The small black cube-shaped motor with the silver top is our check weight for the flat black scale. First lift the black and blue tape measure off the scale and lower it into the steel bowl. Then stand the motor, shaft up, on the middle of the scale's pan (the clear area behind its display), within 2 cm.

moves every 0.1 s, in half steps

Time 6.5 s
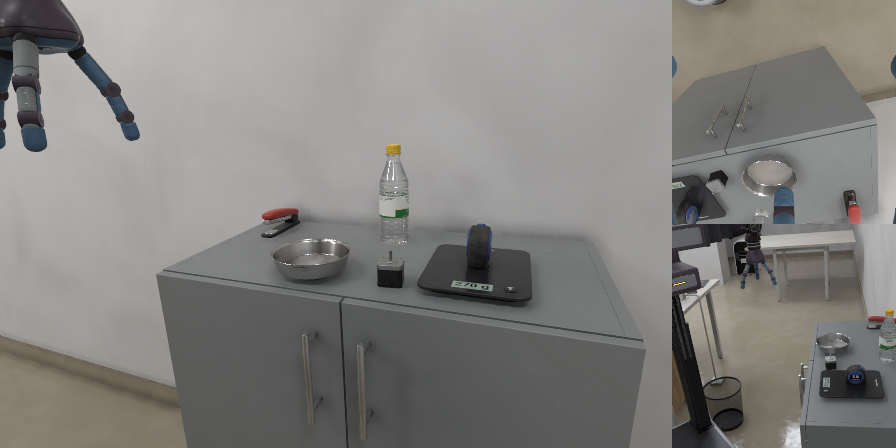C516 R421505364500600500464500593142t500418647i571541647m429541647e427443339

hold
R528500511500496500500t500506500i495497500m505497500
R571500529500488500500t500512500i490494500m510494500
R612500549500482500500i490494500m510494500
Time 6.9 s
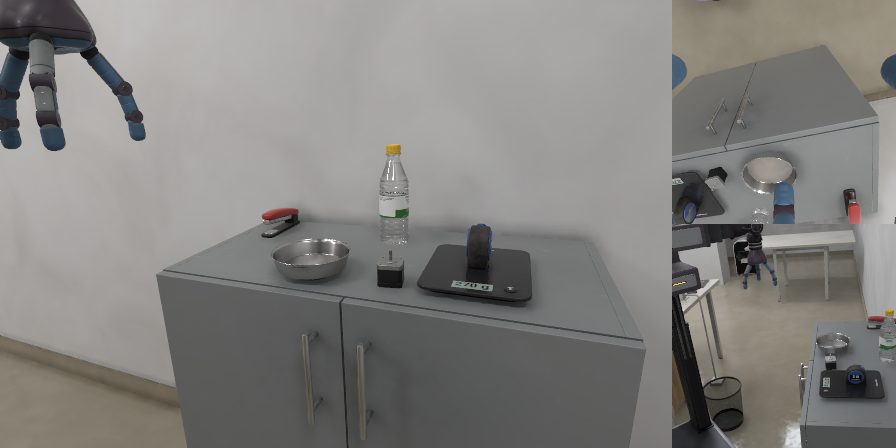C516 R426505366500600500461500592130t500427647i564537647m437537647e430443340

R638500560500476500500t500509499i491495499m509495499
R648500563500474500500t500506500i491495500m509495500
R651500562500474500500t500505500i490495500m510495500
R651500562500474500500t500506500i490494500m510494500
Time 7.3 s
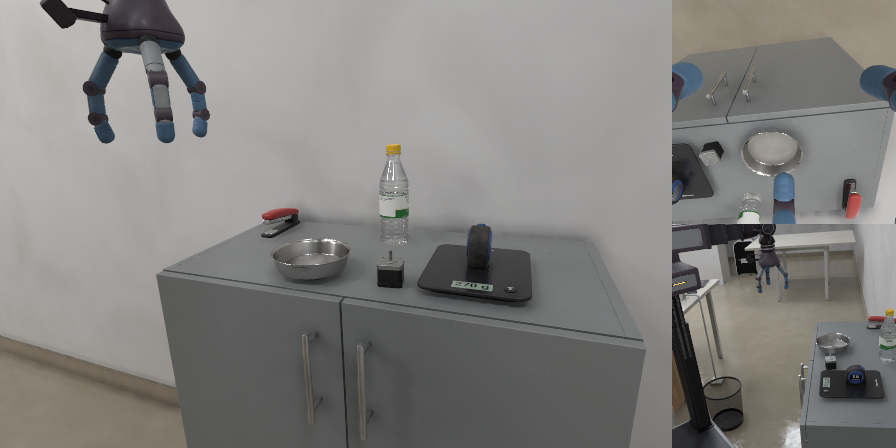C516 R448505375499600500449500586108t500435647i553531647m448531647e447443349

R651500562501476498500t500507500i490494500m510494500
R652500564501474498500t500508500i490494500m510494500
R652500564501474498500t500508500i491495500m508495500
R652500564499474498500t500508500i496498500m504498500
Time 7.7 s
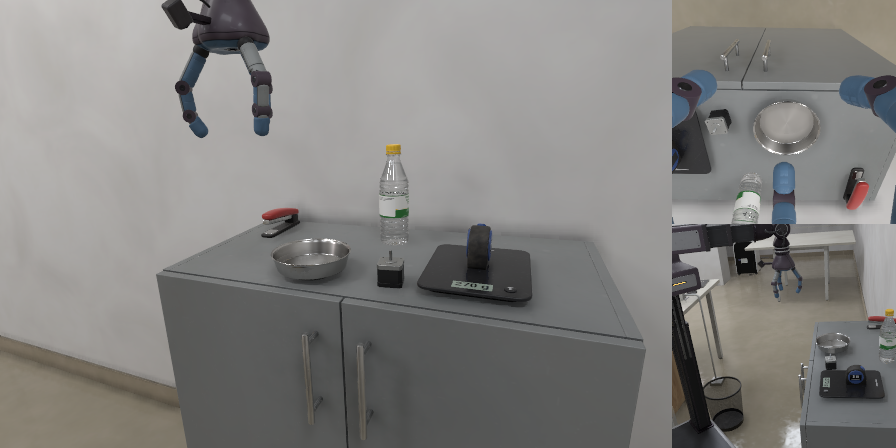C516 R471505384499600500438500578085t500444647i541524647m458524647e466443358

R651500562499476498500t500508500i497498500m503498500
R651500562499476498500t500509500
R651500562500476500500t500503500i492495499m509495499
R652500564500474500500t500514498i478487494m522487494
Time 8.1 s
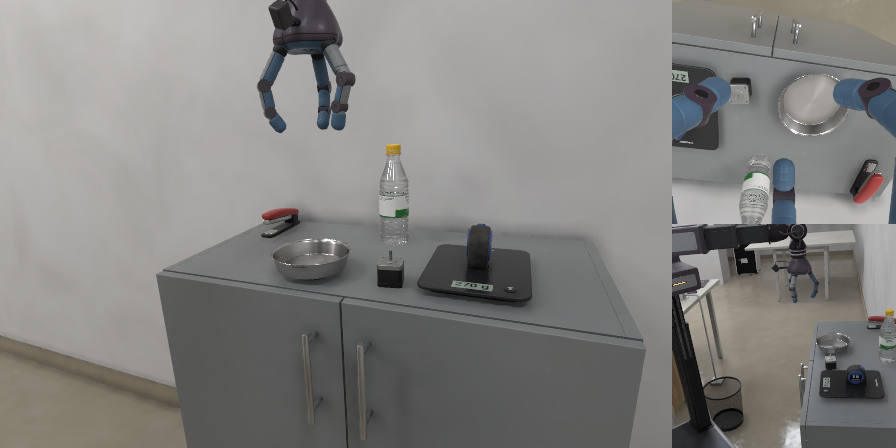C516 R494505393499600500428500570072t500452647i537521646m463521646e485443368

R652500564502474499500t500503500i498499500m502499500
R652500564501474498500t500501500i506504501m493504501
R651500562501474498500t500495501
R651500562499474498500
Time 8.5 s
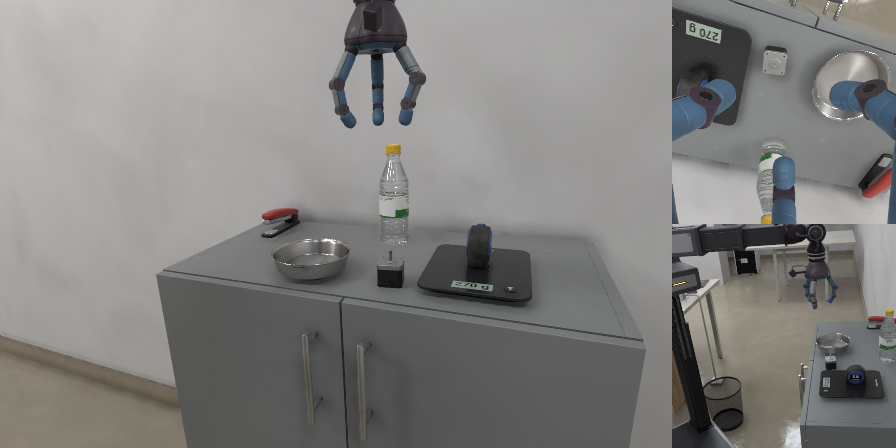C516 R517505403500600500419500559072t500455647i538522647m462522647e505443378

R651500562500474500500
R652500564500476500500
R652500564500476500500
R647500562499476498500i501500500
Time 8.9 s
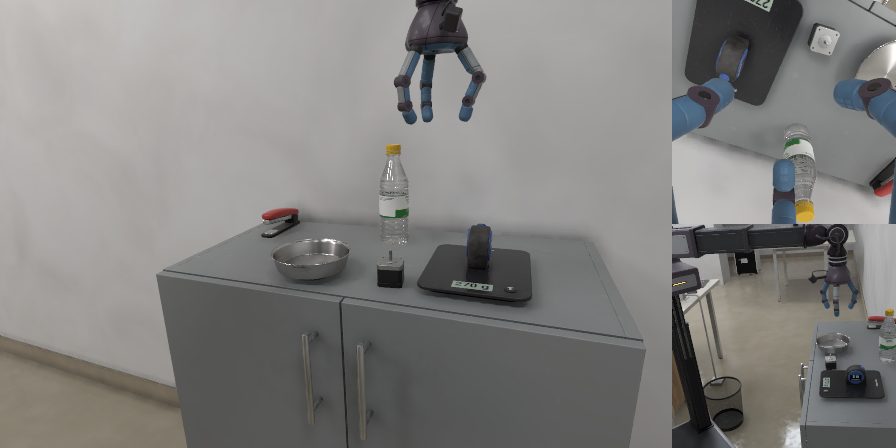C516 R540505412499600500412500548075t500454647i539523647m460523647e526443388

R638500558499476498500
R606500544501482498500
R568500526
R531500512
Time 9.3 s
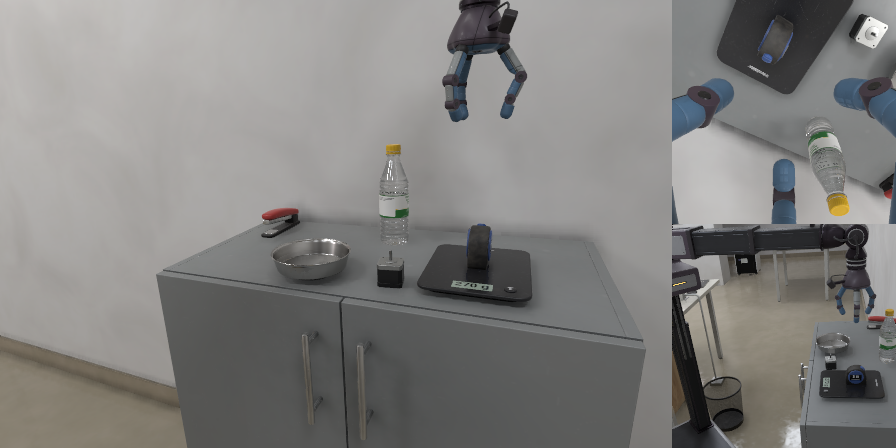C516 R556505418500600500408500540075t500454647i539523647m460523647e543443396

R509500504500498500500
hold
hold
hold
R500502500
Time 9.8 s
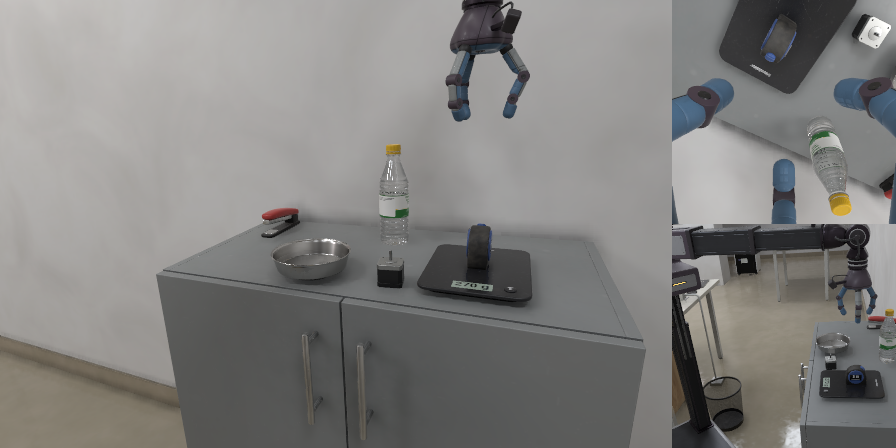C516 R557505418500600500408500539075t500454647i539523647m460523647e544443397

R500512500e499512498
R500526500e499526498
R500544500e499542498
R500558500e499554498
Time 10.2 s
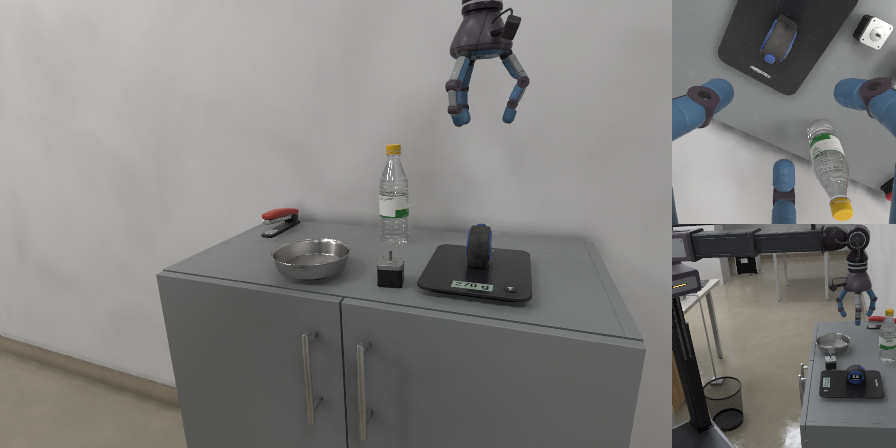C516 R556508418500600500408500539075t500454647i539523647m460523647e544446397

R500572500e499562498
R500578500e499564498
R500576500e499564498
R500578500e499564498
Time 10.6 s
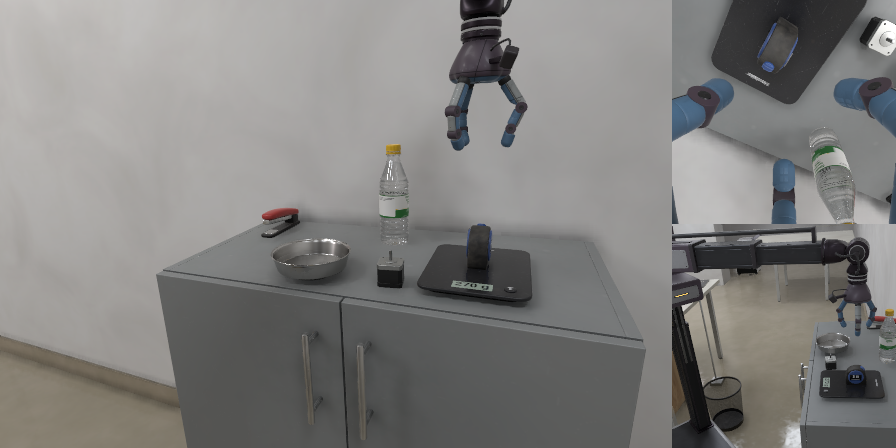C516 R556517418500600500408500539075t500454647i539523647m460523647e544456397

R500576500e499564498
R500578500e499564498
R500576500e499564498
R500576500e499564498
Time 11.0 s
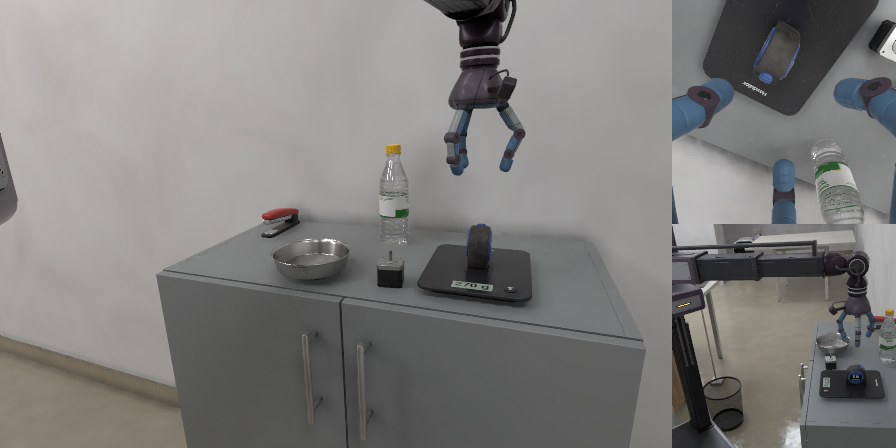C516 R556527418500600500408500539075t500454647i539523647m460523647e544466397

R502578499e499564498
R502578499e499564498
R502578499e499564498
R500574500e499564498
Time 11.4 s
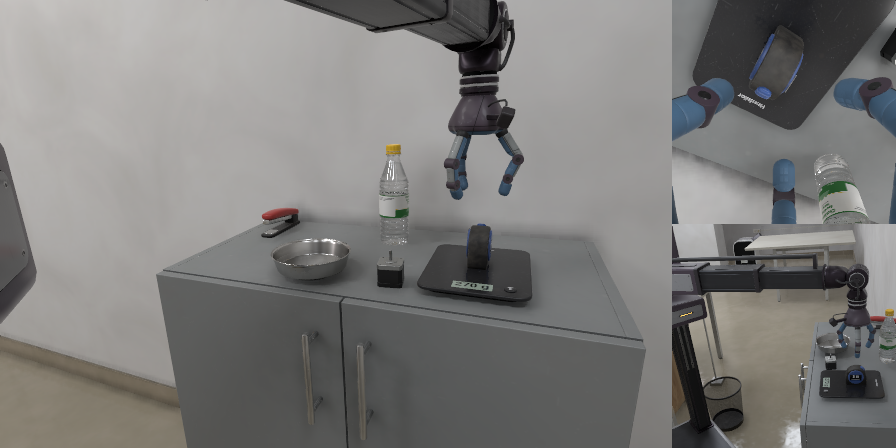C516 R557537418500600500408500539075t500454647i539523647m460523647e544476397

R500568500e499564498
R500554500e499554498
R500536500
hold
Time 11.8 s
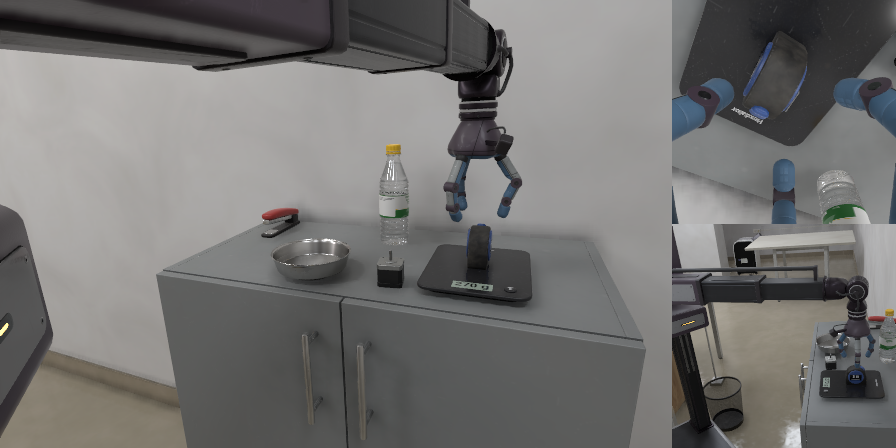C516 R557546418500600500408500539075t500454647i539523647m460523647e544485397

hold
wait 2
R500502500
R500514500e499514498
R500532500e499532498
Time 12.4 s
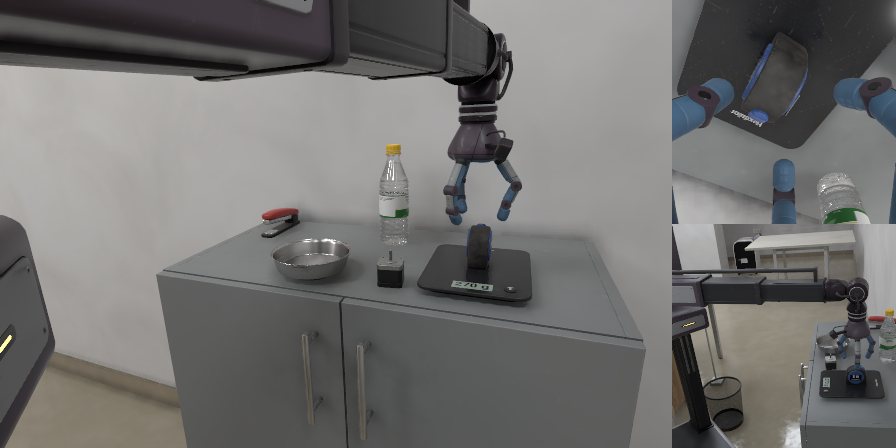C516 R557547418500600500408500539075t500454647i539523647m460523647e544486397

R500552500e499548498
R500566500e499558498
R500570500e499564498
R500564500e499564498
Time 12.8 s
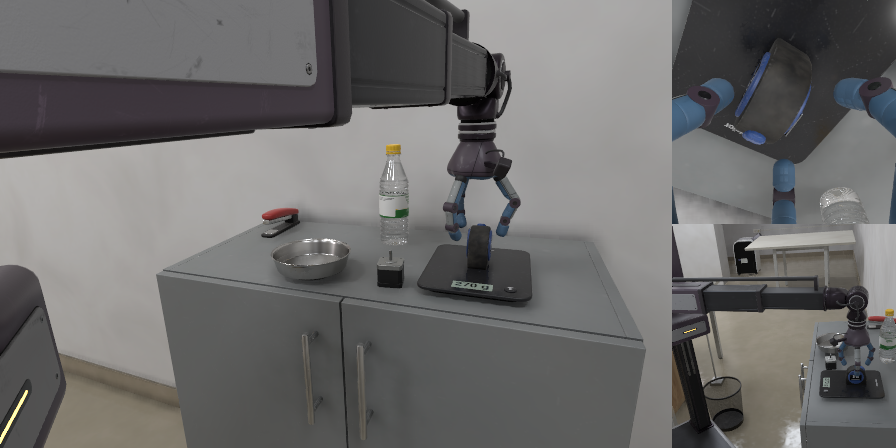C516 R557555418500600500408500539075t500454647i539523647m460523647e544494397

R500550500e499550498
hold
hold
R499502498
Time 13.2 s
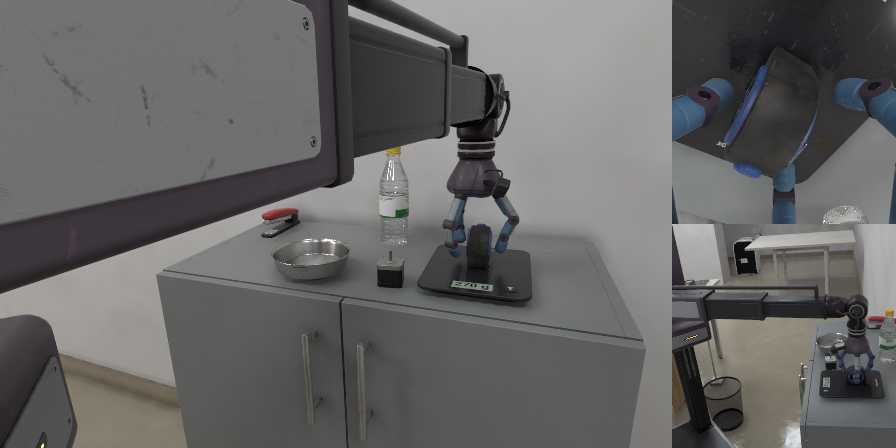C516 R557561418500600500408500539075t500454647i539523647m460523647e544500397

hold
hold
R501498498t500506500i495497500m505497500
R503498495500498500500t500511500i490495500m510494500
R505500494t500512500i490494500m510494500
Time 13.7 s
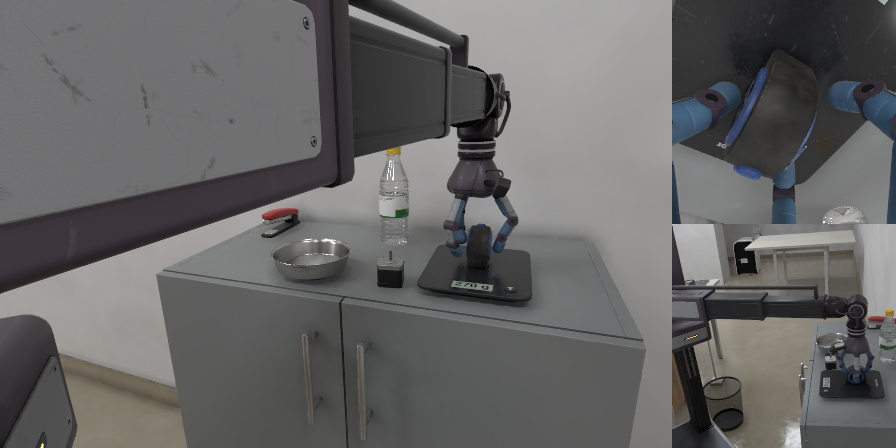C516 R557561418500600500408500539062t500462647i534520647m466520647e544500397

R503500497t500513500i489494500m511494500
Rt500513500i489494500m511494500
Ri489494500m511494500
Rt500498500i489493500m505497500
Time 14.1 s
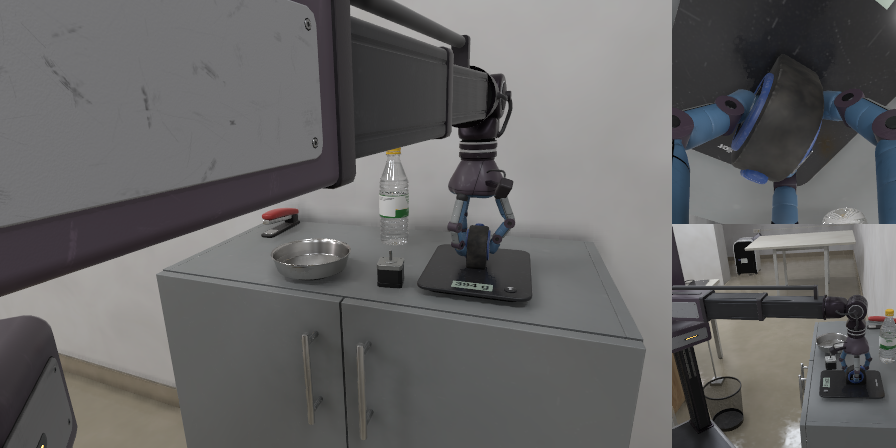C516 R557561418500600500408500539041t500471648i524516648m476515648e544500396

Rt500514494i486490493m514490493
Rt500528486i473482482m528482482
Rt500539478i467477471m536477471
Rt500538478i473477476m528478476
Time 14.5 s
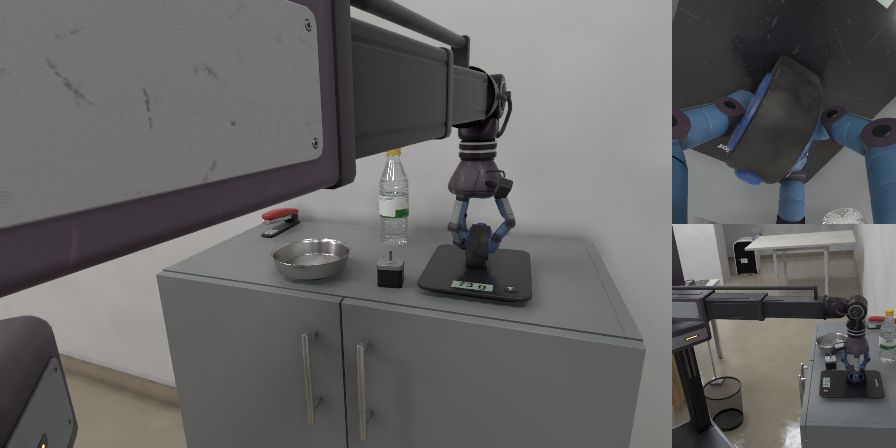C516 R557561418500600500408500539022t500471647i506513640m495513640e544500396

Rt500541476i483476482m517476483
Rt500538478i487475485m512475486
hold
Ri488474485m511474486
